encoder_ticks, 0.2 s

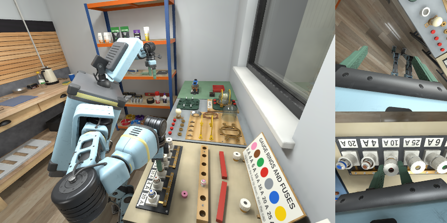R joints 99 101 -64 143 -83 91 66, 286 -394 931, 0 0 -100, 38 92 0, 33. L joints 160 47 -102 93 -61 106 -133, 479 282 1157, 0 0 -100, 0 -100 0, 110. Torso joints 375. Base. Camera 164 -874 1461, 30 83 -47, 93 -37 -6
3177,3193,1321,3677,1105,3080,2799,33,3873,2585,882,3105,1351,3260,535,110,375,0,0,2048

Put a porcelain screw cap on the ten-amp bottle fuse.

3224,3188,1266,3677,1093,3085,3122,0,3868,2586,880,3109,1350,3255,535,110,378,0,0,2048
